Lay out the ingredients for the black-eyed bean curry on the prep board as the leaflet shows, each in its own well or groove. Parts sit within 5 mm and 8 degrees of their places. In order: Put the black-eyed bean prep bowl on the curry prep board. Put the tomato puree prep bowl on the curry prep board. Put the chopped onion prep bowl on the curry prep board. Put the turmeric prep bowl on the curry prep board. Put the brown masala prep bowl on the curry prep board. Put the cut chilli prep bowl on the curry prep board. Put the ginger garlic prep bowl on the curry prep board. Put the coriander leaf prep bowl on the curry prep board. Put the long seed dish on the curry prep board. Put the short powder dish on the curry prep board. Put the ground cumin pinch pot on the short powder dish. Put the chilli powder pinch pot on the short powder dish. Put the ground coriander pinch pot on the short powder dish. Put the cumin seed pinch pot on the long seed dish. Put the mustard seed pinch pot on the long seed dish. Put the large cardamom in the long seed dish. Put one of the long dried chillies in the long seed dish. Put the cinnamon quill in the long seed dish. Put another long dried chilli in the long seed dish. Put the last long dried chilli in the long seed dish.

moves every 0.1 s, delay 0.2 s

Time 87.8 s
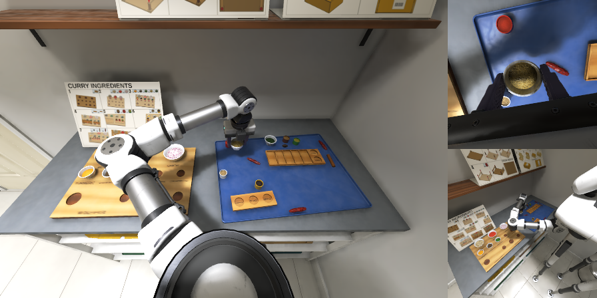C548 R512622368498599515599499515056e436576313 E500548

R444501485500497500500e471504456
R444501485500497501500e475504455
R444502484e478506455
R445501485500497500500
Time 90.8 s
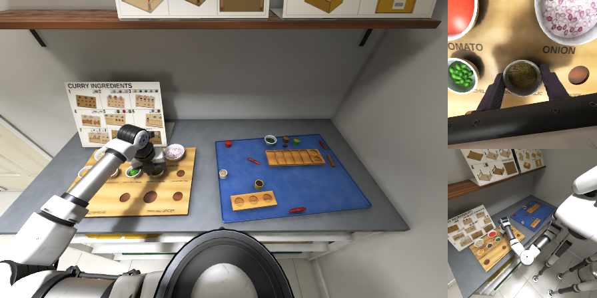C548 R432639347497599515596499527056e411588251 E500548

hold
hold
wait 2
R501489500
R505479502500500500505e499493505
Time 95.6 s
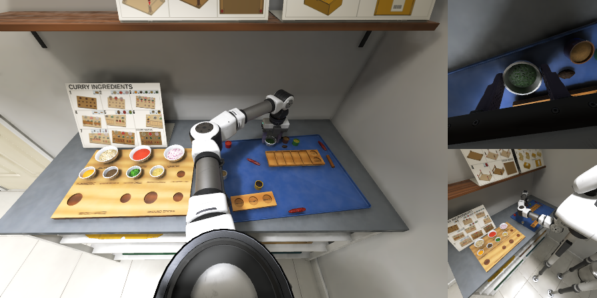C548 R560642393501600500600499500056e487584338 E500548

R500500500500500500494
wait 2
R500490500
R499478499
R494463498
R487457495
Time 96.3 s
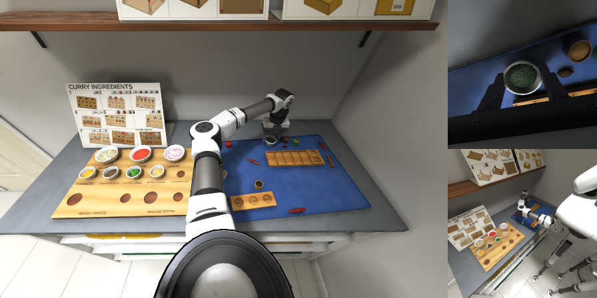C548 R560639393501600500600499500055e487583338 E500548

R472466488
R458481481
R449492478
R448497477e447506480
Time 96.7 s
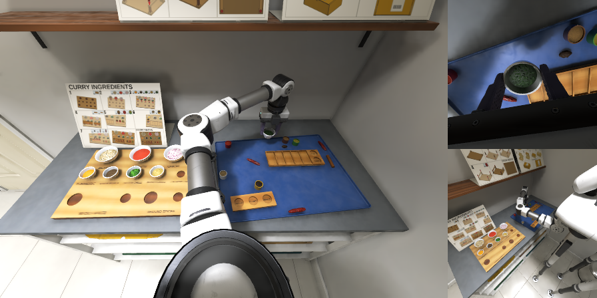C548 R552625389500600501600500500055e481576337 E500548

R447500476499499500500
R447501476
R447500476
R447500475
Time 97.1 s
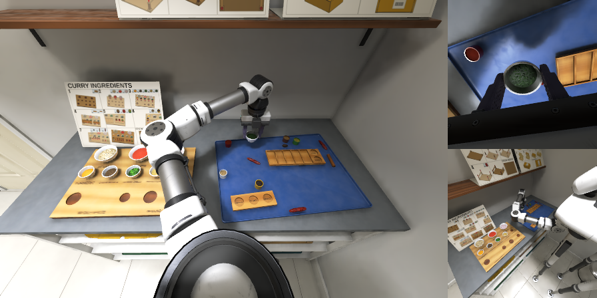C548 R530622380501600501600499501055e459576329 E500548

R447500476
R447500477
R447501476
R447501476e463491456
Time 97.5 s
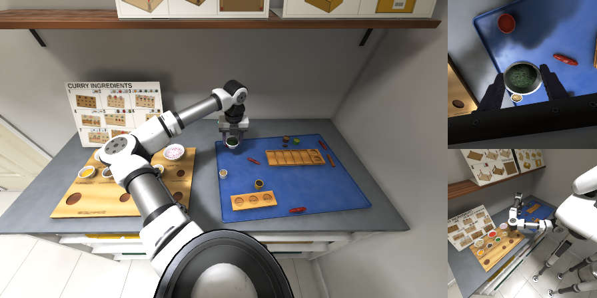C548 R508622370500600501600500501055e440577316 E500548

R447502476e467490454
R447502476500499500500
R447504476
R448504477
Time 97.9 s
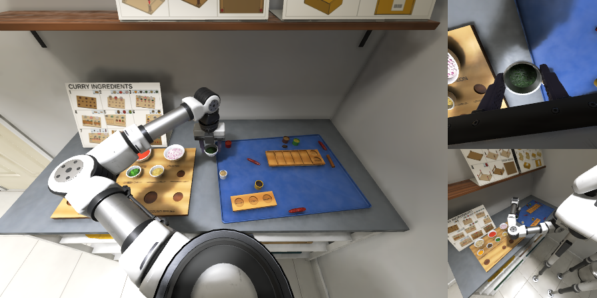C548 R486624360500600501600500501055e424575298 E500548

R450505477
R454505479
R464504484
R475503489
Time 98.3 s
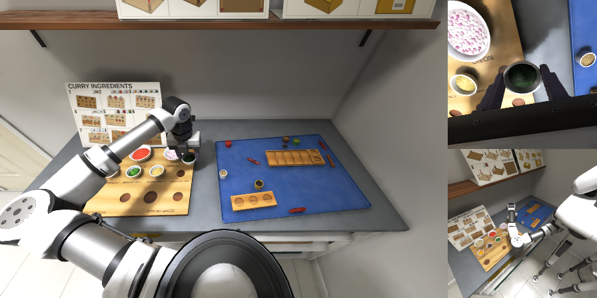C548 R465625351501600501600499501055e415577278 E500548

R487501495
hold
R500500500
hold
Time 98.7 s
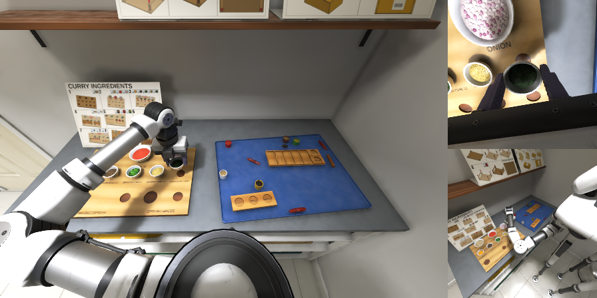C548 R456626347500600501600500501055e412578268 E500548

R501501500
R501509499
R502519499
R501525499
R500526500
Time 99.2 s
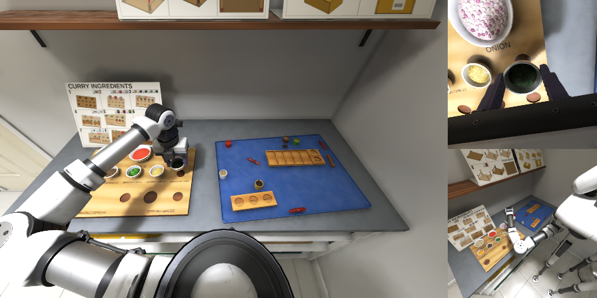C548 R456629347500600501600500501055e412578268 E500548

R500521500
R500514499
R500506500500500500500
R500502500
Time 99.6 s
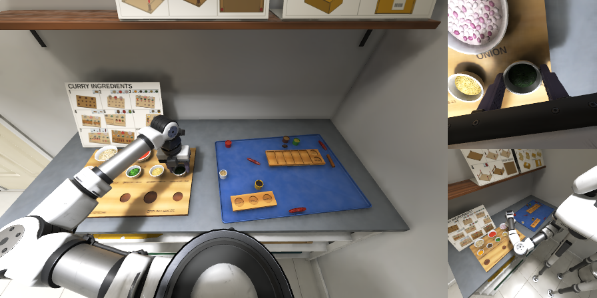C548 R456639346500600500600500501055e412583267 E500548

hold
hold
R500501500500500500514
hold
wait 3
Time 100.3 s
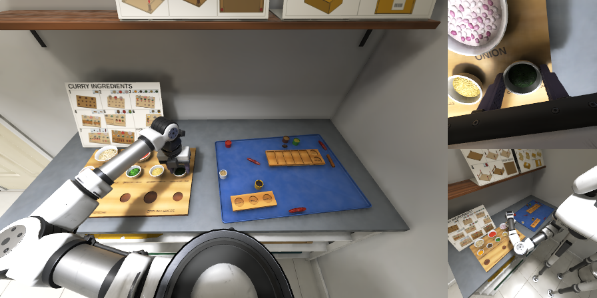C548 R456639346501600500600499501055e412584267 E500548

hold
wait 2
R501490500e500499501
R505479501500498500533
R518473504500493500500
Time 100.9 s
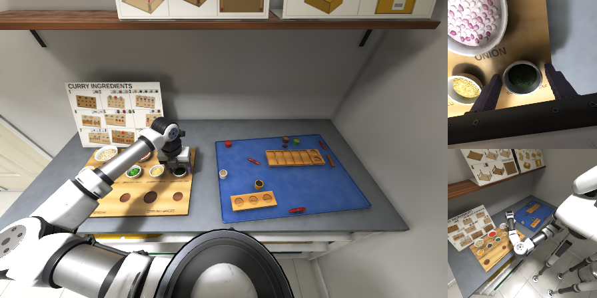C548 R456640346501600500600499501069e412584267 E500548

R532473506500488500500
R546483508500484500500
R553493509500482500500
R556500510500481500500
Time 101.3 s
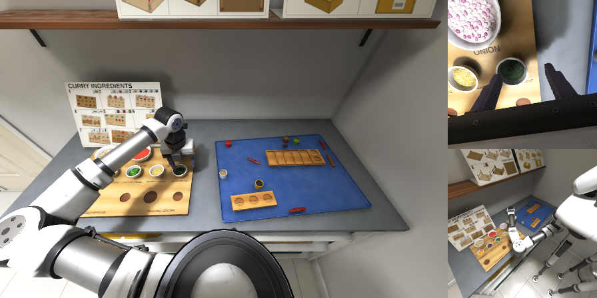C548 R463630348501600501599499511069e413580272 E500548

R556501510500480500500e520502544
R556500509500480500500
R556500509500480500500
R556501510500480500500
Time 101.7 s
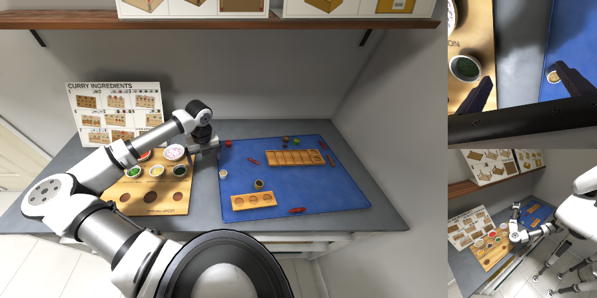C548 R486629351500600500593500537102e420578289 E500548

R556500510500480499500
R556500510500480499500
R556500510500480500500
R556500509501481500500
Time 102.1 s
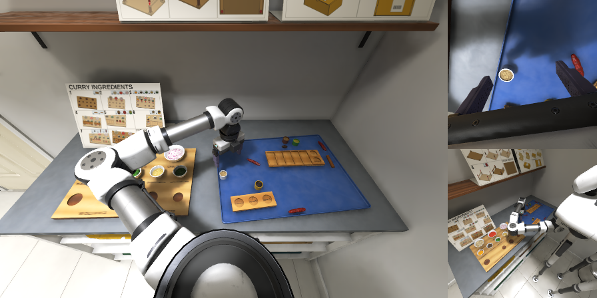C548 R509629355500600500579500562102e432578308 E500548

R556501509501481500500
R555501509500480500500e545502530
R556502510500480500500
R556503509501480500500
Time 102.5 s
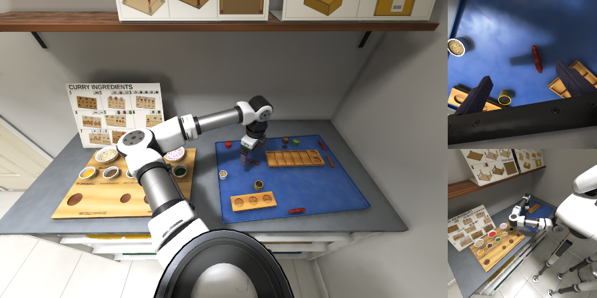C548 R532630359500600500558500581102e449577323 E500548

R555505509501480500500
R555504510501480499500
R555504509501481499500
R553504509500482500500
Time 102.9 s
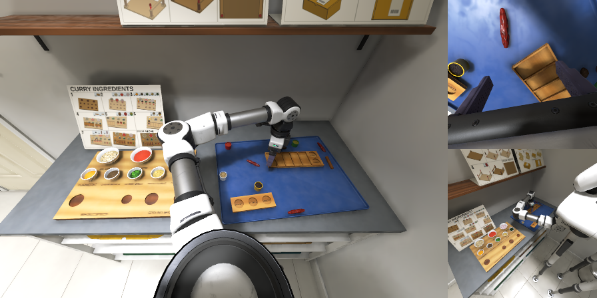C548 R555633362499600500532500595102e470579334 E500548

R549504508500483500500
R538504507501486500500
R525503505501491500500
R512501503501495499500
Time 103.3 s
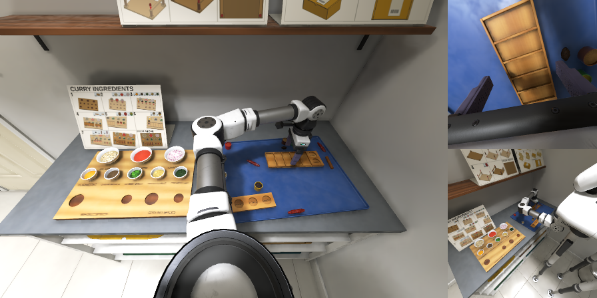C548 R578634366499600499506501600102e492579339 E500548

hold
R500500500
hold
R500501500
